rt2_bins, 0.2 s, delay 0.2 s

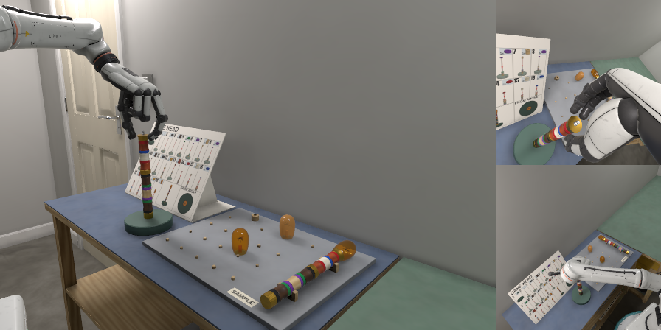R 518 284 285, -1 -1 -100, 73 -68 0, 41, tips 21 35 177, 34 97 178, 8 98 178, -14 58 88, -31 56 79. Base. Camera 220 -689 429, 54 80 -24, 83 -56 0

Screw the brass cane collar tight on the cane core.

0 127 128 127 129 130 196 176 128 128 128 128 128 128 128 128 128 128 128 130 129 128 129 128 128 128
